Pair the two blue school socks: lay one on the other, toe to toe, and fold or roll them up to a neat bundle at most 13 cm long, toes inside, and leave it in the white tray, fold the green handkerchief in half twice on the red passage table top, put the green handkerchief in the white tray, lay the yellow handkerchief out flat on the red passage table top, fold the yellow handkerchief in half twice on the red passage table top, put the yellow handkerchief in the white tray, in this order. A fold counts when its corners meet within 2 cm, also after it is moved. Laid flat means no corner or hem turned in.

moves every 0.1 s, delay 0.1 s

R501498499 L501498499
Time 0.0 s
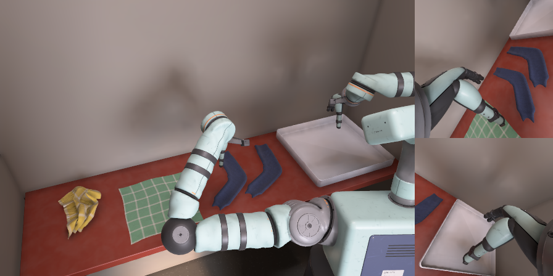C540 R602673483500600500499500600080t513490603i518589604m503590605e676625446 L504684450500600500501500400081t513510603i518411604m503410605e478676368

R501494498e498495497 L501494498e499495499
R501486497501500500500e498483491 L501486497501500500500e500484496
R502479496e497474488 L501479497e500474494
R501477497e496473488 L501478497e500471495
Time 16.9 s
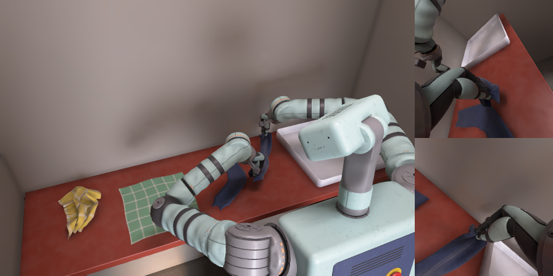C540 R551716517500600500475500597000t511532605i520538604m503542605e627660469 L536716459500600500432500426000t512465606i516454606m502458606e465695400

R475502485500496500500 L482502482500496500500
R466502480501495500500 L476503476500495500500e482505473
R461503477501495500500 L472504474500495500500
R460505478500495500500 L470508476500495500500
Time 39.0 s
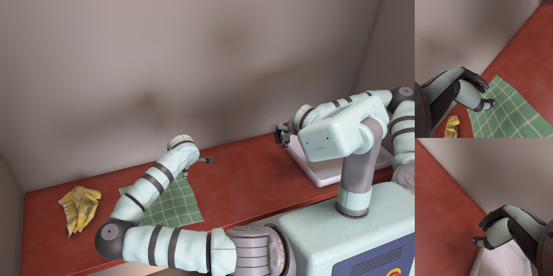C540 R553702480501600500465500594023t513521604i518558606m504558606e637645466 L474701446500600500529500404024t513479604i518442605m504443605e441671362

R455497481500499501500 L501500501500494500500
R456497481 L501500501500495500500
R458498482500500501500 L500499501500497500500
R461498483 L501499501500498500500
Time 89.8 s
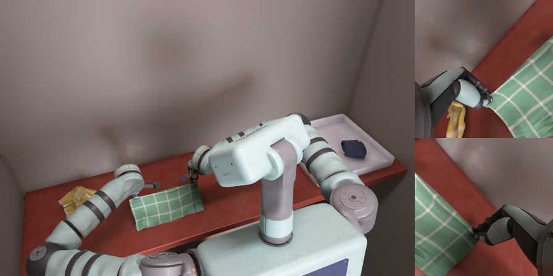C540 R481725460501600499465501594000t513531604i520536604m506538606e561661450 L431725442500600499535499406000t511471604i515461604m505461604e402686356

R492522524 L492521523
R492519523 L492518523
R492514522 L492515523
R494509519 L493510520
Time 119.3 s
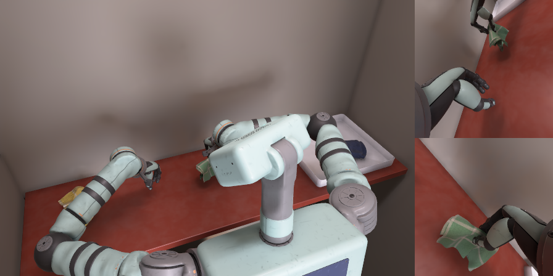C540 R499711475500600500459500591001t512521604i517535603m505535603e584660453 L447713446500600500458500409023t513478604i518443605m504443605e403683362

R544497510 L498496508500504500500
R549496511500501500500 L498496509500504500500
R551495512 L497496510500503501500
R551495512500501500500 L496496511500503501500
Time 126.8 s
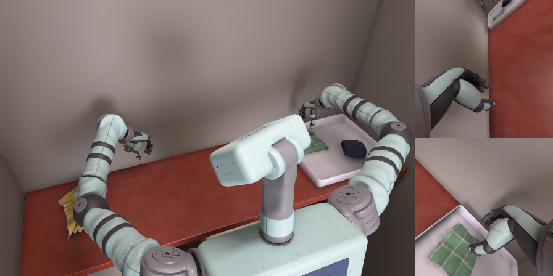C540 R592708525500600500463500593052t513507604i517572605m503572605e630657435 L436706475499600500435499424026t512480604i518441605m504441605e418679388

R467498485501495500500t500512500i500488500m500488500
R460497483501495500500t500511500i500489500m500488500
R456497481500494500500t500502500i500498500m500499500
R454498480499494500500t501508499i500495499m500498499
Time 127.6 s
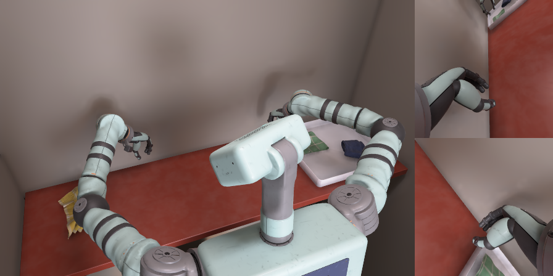C540 R552708508500600500447500585018t513525604i517555605m504556605e623656440 L436706475499600500435499424026t512480604i518441605m504441605e418679388

R453497479500494500500t500507498i500496499m500497499
R454497480500495500500t500497501i500503501m500501501
R455498480500495501500
R454498480500494501500
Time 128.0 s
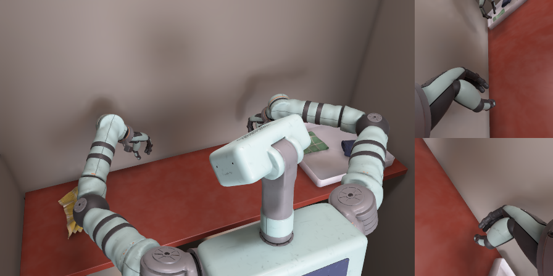C540 R534707501500600500441500581019t513524604i517556605m504557605e613656446 L436707475499600500435499424026t512480604i518441605m504441605e418679388

R454498480500494500500
R455498480500495500500
R454498479500495500500
R454498479500494500500
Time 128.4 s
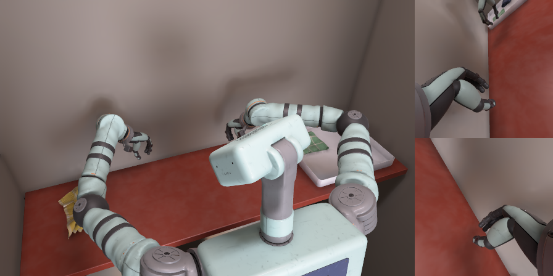C540 R513707492500600500435500576021t513523604i517557605m504557606e599657451 L436707475499600500435499424026t512480604i518441605m504441605e418679388

R454498480500494501500e463499506
R455498480500495501500e462499504
R455497480500495500500
R455498480500494500500
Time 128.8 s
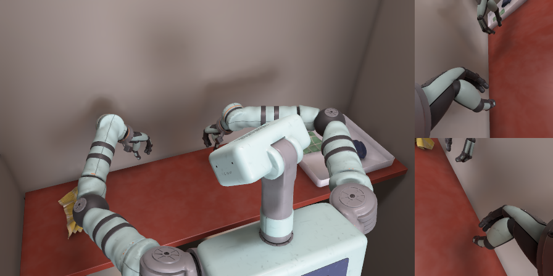C540 R492707484500600500429501570021t513523604i517557605m504557606e582657453 L436707475500600500435499424026t512480604i518441605m504441605e418679388

R455498480500495501500
R455497480501496501500
R458498481501497501500
R462498483
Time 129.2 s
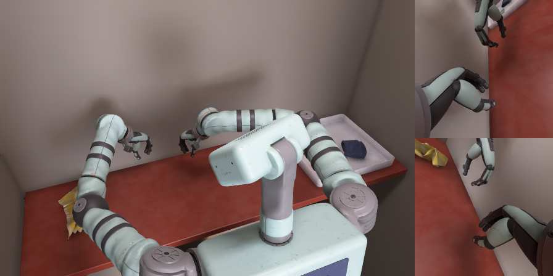C540 R472707475500600500424500565021t513523604i517557605m504557606e564658451 L435707475500600500435500424026t512480604i518441605m504441605e418679388

R469498486
R477498488
R488498493
hold
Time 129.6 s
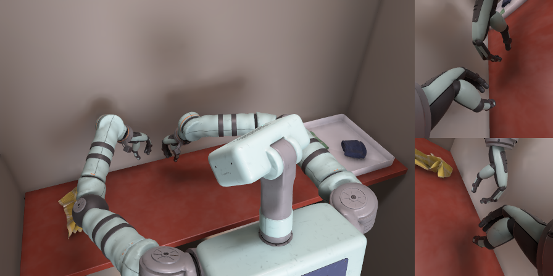C540 R461707471500600500424500565021t513523604i517557605m504557606e553658447 L435707475500600500435500424026t512480604i518441605m504441605e418679388

R502498499500500500500
hold
hold
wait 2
R503498500
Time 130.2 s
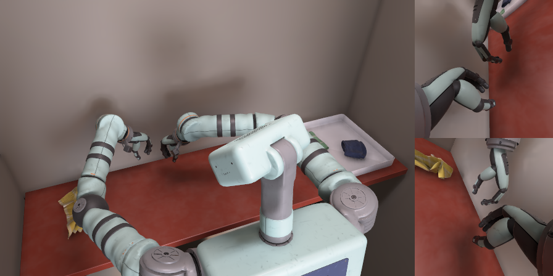C540 R461707471500600500424500565021t513523604i517557605m504557606e553658447 L435707475500600500435500424026t512480604i518441605m504441605e418679387

hold
R503499500
hold
hold
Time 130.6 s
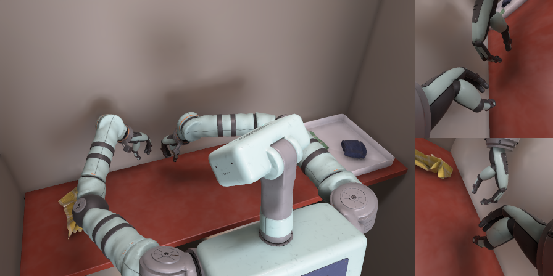C540 R461707471500600500424500565021t513523604i517557605m504557606e554658448 L435707475500600500435500424026t512480604i518441605m504441605e418679387

R501498499
B502501504
B509504517
B518508533
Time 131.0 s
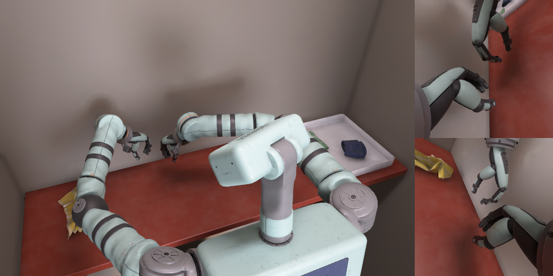C540 R458706470500600500423499563021t513523604i517557605m504557606e550658449 L432706473499600500437499422026t512480604i518441605m504441605e416679386

B527512548
B532515558
B535516564
B535516563
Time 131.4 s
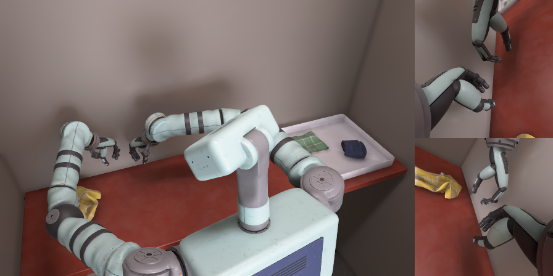C540 R424707466500600500413500549021t513523604i517557605m504557606e519659460 L398707465500600499451499413026t512480604i518441605m504441605e399679376

B531514557
B525511547
B517508532
B508504515
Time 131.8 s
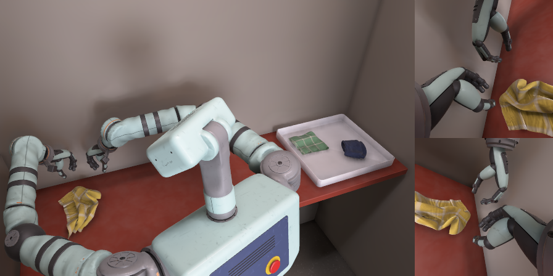C540 R397707456500600500407500536021t513523604i517557605m504557606e493658465 L371707451500600500465500406026t512480604i518441605m504441605e385679363

hold
hold
hold
hold
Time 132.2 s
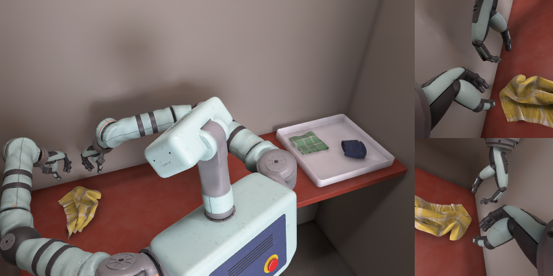C540 R397706456500600500407500536021t513523604i517557605m504557606e492658465 L372706451499600500465500406026t512480604i518441605m504441605e384678363

hold
hold
hold
hold
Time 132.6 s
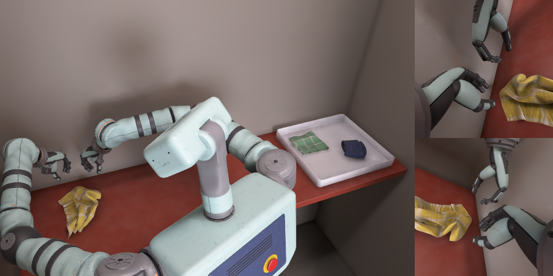C540 R396707456500600500407500536021t513523604i517557605m504557606e491658465 L371707451500600500465500406026t512480604i518441605m504441605e384679363

hold
R497509500500501500500 L499509499
R492521501500502500500 L496521500
R489529502500502500500 L494530500
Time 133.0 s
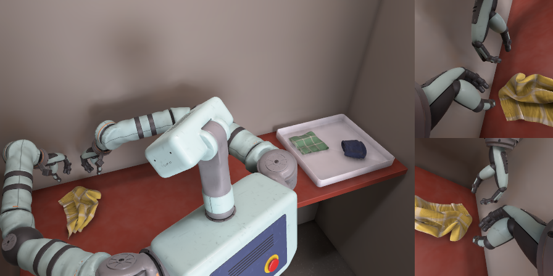C540 R395711456500600500407500537021t513523604i517557605m504557606e489661464 L370711451500600500465500406026t512480604i518441605m504441605e385681363

R488534502500502500500 L493535500
R489535501500502501500 L495537499
R492535501500502501500 L497535499
R496531500501502501500 L499530499
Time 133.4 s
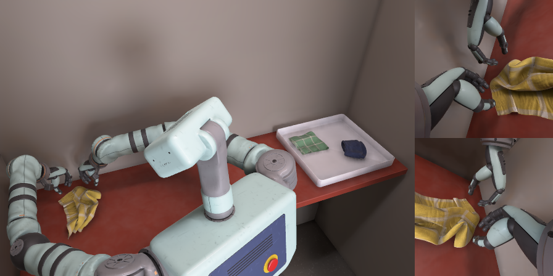C540 R389728457500600499408501540021t513523604i517557605m504557606e484672458 L367728451500600500465500406026t512480604i518441605m504441605e388688364

R499526500501502501500 L500525499
R500519500 L501517500
R501512500 L502511500
R502505499 L502505499
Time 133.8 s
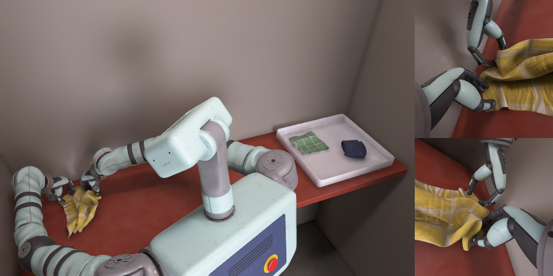C540 R388736457500600500409500541021t513522604i517557605m504557605e483677455 L366736451500600500465500406026t512480604i518442605m504441605e390692365

L501504499500500500500
Rt500498501 Li500499500
Lt502500500
Rt500501501i500497500m500497500 Lt501497500i500502500m500502500
Rt500504500i500495500m500495500 Lt501495500i500504500m500504500
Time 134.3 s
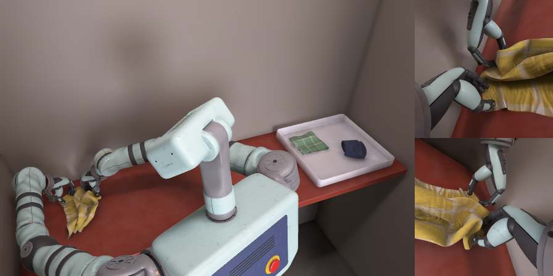C540 R388736457500600500409499541019t512524604i517557605m504556605e482678454 L367737451500600500465500406026t512480604i518442605m504442605e390692366

Ri500495500m500495500 Lm500504500
Rt500505500i500494500m500495500 Lt501495500i500504500m500504500
Rt501500500i500494500m500495500 Lt501495500i500504500m500504500
Ri500494500m500495500 Lt501495500i500504500m500504500
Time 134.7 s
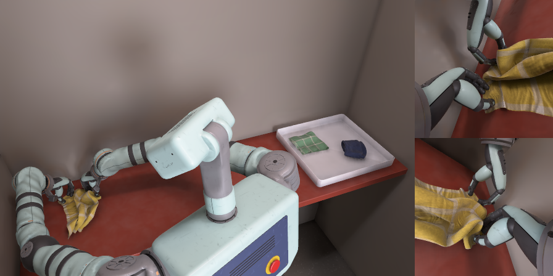C540 R389736457500600500409500541011t512526605i517550606m504550605e482678454 L367736451499600500465500406019t512478605i518446605m504447605e390692366

Ri500494500m500495500 Lt501495500i500504500m500504500
Ri500494500m500495500 Lt501499500i500504500m500505500
Ri500494499m500495500 Li500505500m500505500
Ri500494498m500495500 Li500505500m500505500
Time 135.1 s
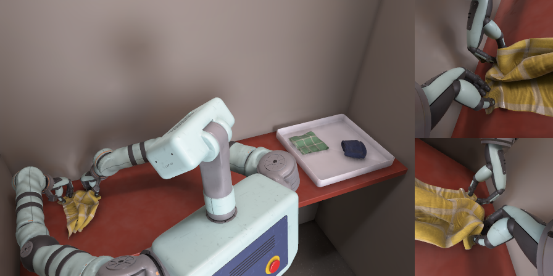C540 R388736457500600500409499541006t512525604i517543606m504544605e482678454 L367736451499600500465500406014t512478605i518451605m504452605e390692366

Ri500495498m500495500 Li500505500m500505500
Rt501501500i500499500m500499500 Li500505500m500505500
Rt501507498i500498499m500499499 Li500505500m500505500
Rt501514496i499494497m500498498 Li500505499m500505500
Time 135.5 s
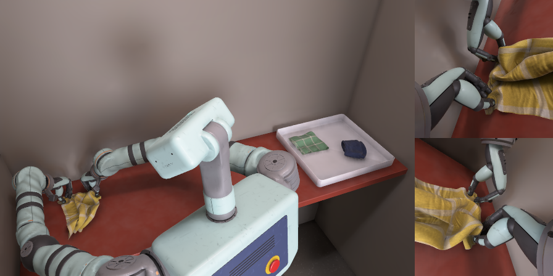C540 R388736457500600500409500541001t512526604i517540605m504540605e482678454 L367736451499600500465500406009t512479605i518457606m504457605e390692366

Rt502517495i499491496m500496498 Li500505499m500505500
Lt501490498i499503499m500501499
Lt502483496i499506497m500503498
Rt502515495i499491496m501496498 Lt502478494i498509496m500504497
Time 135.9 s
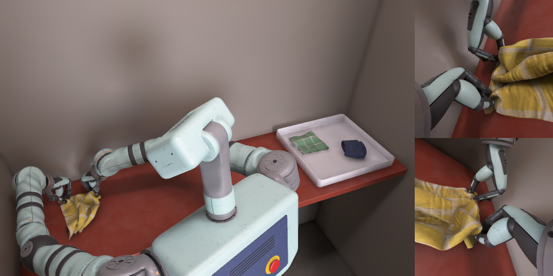C540 R388737457500600500409500541000t512529604i518539604m503539604e482678454 L367737451499600500465500406000t512474604i517462604m503460605e390692366

R501502501 L500502499
R501495501t502516495i498490495m501495498 L500495499m501506497
R501485501500499500500i496492496 L501485499500501500500t502483494
R504472499500497500500i497491496e504483508 L504472498500503500500
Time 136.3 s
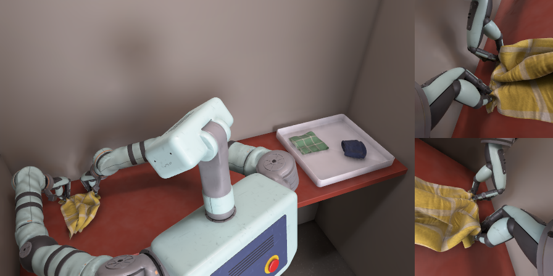C540 R388734458500600500409500541000t511530604i517540605m504539605e483676455 L366734451500600500464500407000t511468603i520463604m504463604e389691365

R510464496500495500500i500488495m500495498e508479512 L509464496500505500500
R517463493500494500500e513480516 L516463494500506500500
R521466492500494500500e515482517 L521466492500506500500m500504498
R520473493499494500500e515486515 L520472492500506499500
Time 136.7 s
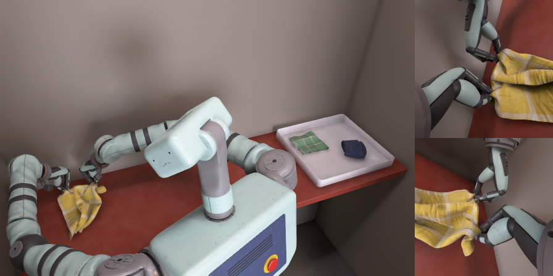C540 R394719455500600501406499533000t512529604i515540605m504538605e489666463 L372719449499600500457500410000t511468603i520463604m504462604e386686362

R517480494499495500500 L517479494500505499500
R511488497 L511488497500503500500t503486495
hold
R501499499
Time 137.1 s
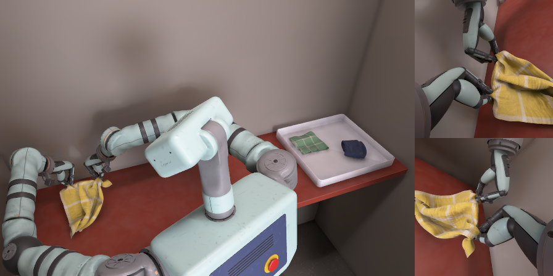C540 R398714454499600500404499529000t512529604i516540605m504538605e493663467 L376714447499600500452500412000t511468603i520463604m504462604e385684360

R501499499500499499500 L501499499m500505498
hold
R502499500500500500500
Li496508496
hold
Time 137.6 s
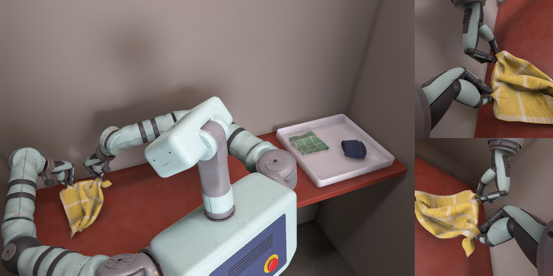C540 R398714454500600500404500528000t512529604i516540605m504538605e493663466 L376714447500600500452500412000t511468603i520463604m504463604e385684360

L502499500
R501499500 L503499500i499511494
hold
hold
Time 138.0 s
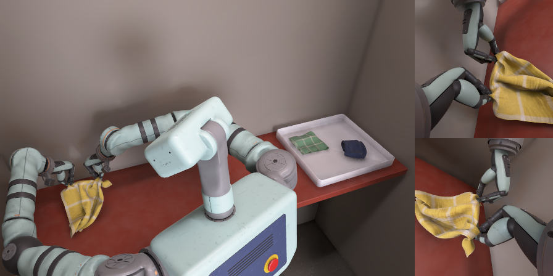C540 R398714454500600500404500528000t512529604i516540605m504538605e492663466 L377714447500600500452500412000t509467603i517461604m504462605e385685360

hold
Li499511495
hold
hold
hold
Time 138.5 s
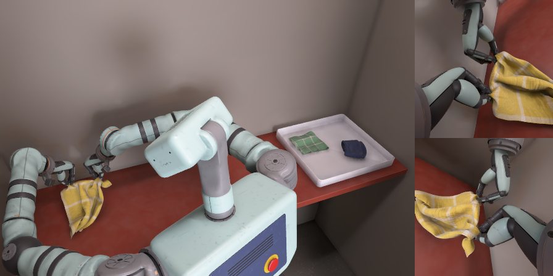C540 R398714454500600500404500528000t512529604i516540605m504538605e492663466 L376714447500600500452500412000t509468603i517461604m504462605e385685360

hold
B497499495
B490497482
B481494465
B472492450
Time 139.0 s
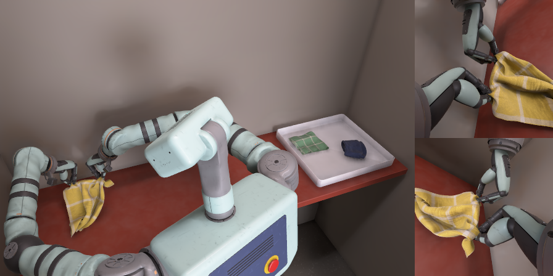C540 R404715457501600500405501532000t512529604i516540605m504538605e503663465 L382715451500600500449500414000t509468603i517461604m504462605e389685364

B466491441
B464490437
B466490439
B470492445
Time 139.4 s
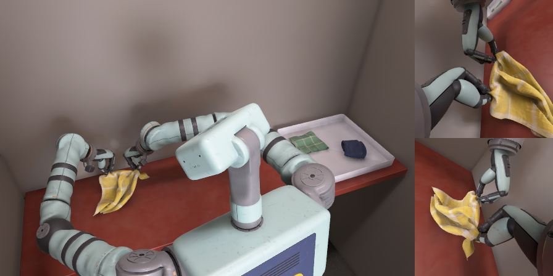C540 R439714465500600500413500549000t512529604i516540605m504538605e537663455 L416713463499600500434500425000t509468603i517462604m504462605e406685378

B476494457
B485496473
B494498489
hold
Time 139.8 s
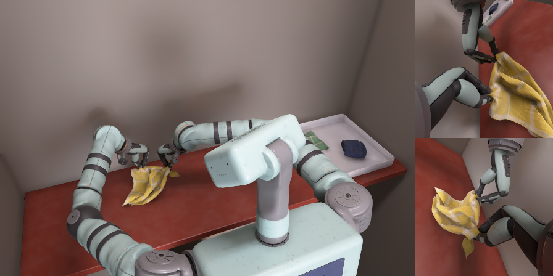C540 R459714467500600500419500558000t512529604i516540605m504538605e552663448 L437714468499600500426500433000t509468603i517462604m504462605e415685384

hold
hold
hold
hold
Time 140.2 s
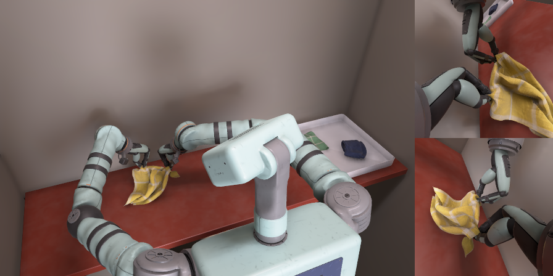C540 R458714468500600500419500558000t512529604i516540605m504538605e552663448 L436714469500600500426500433000t509468603i517462604m504462605e415685383

hold
L501499500
hold
hold
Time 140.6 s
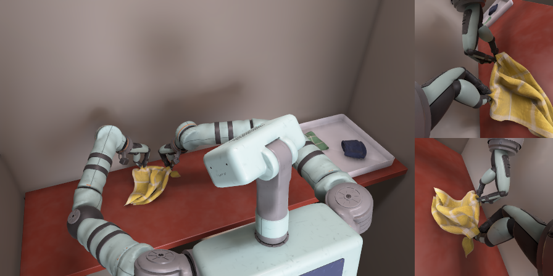C540 R458714467500600500419500558000t512529604i516540605m504538605e552663448 L436714468500600500426500433000t509468603i517462604m504462605e415685383

hold
R506489498500494500500 L505489495500502500500
R511479496500488500500 L510480491500504500500
R515472495500487501500 L514472488500504500500
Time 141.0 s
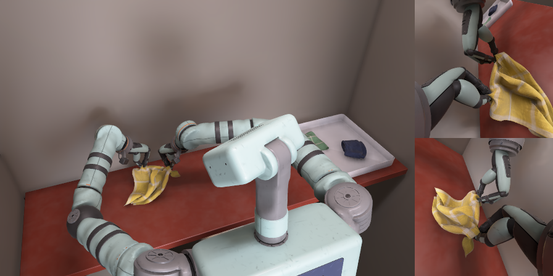C540 R460711467501600500415500553000t512529604i516540605m504538605e555661449 L437711467500600500425500434000t509468603i517462604m504462605e414683383

R518467495500487500500 L516466485500504500500
R520462493500486500500 L518461482500505500500
R522459491500486500500 L519459480500505500500
R524459488499486500500 L521461477499504500500
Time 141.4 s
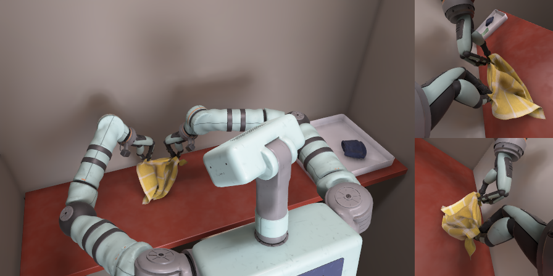C540 R468694464500600501405500532000t512529604i516540605m504538605e565655451 L445694459499600501420500440000t509467603i517462604m504462605e411676381

R526461483499486500500 L522463474499504500500
R527467476500487499500 L522467469500505499500
R527473470500487499500 L522473465500505499500
R526479466499486499500 L522479461499504500500
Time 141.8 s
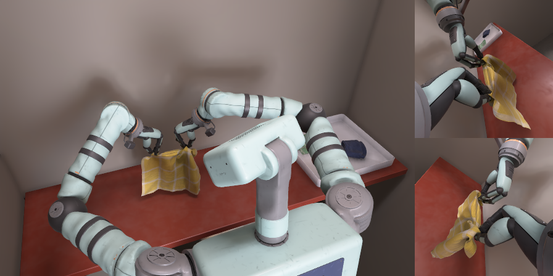C540 R478681456500600501401499514000t512529604i515540605m504538605e575649452 L454682448500600501416500445000t509467603i517461605m504462605e407668376

R525485462499486499500 L522485458499505500500
R524491459500486499500t502517494 L522491457499505500500
R524495458499486499500 L522494457499504499500
R523496458499486499500 L522495457499505499500
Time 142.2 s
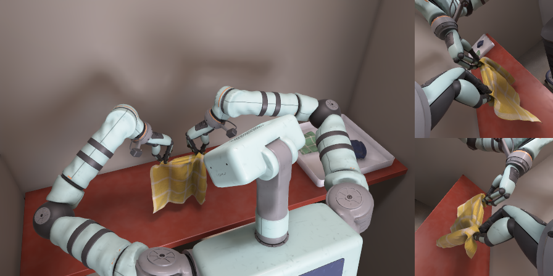C540 R488676439499600501400500493000t513529604i515540605m504538605e584647451 L464676430499600501413500451000t510467603i518460605m504462605e402665368

R522496459499487499500 L521496457499505500500
R520497464499490500500 L519496461499504500500
R517497469499492500500 L516497467e497498492
R513498476 L513497474499502499500
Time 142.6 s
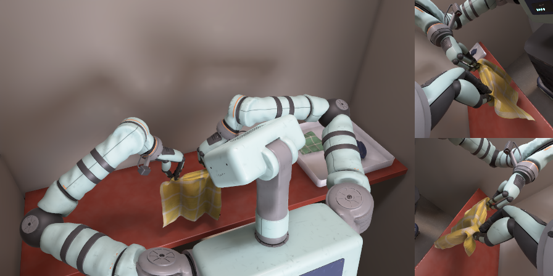C540 R497675422499600500403499476000t514529604i515541605m504538605e588646450 L472675413499600501410500456000t510467603i518460605m504462605e400662363

R509500483 L509499482
R503506495m500495497 L502506495
R497514506 L496514507
R492521516500500499500 L491520516
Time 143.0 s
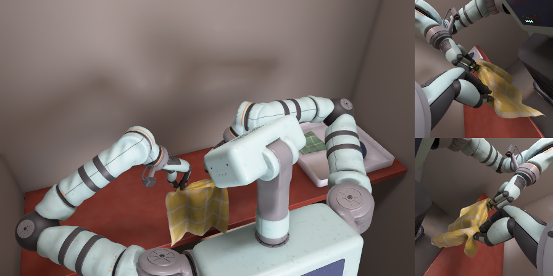C540 R499677417499600500404499473000t514529605i515541605m505538605e589647451 L475677407500600501410500457000t510467603i518460605m504462605e399664362

R489525522m499495497 L488524521
R487525525 L485525525
R486525527 L484525527
R484525528 L483525528
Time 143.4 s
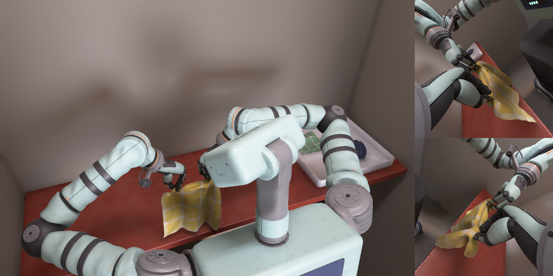C540 R494688427500600500404500473000t514528605i515541605m504538604e585657453 L469688417501600500410501457000t510467603i518460605m504462605e400673363

R483525527i501487494 L482525528
R483525527 L482525527
R483526527 L482525527
R483526527 L482525527e509520510
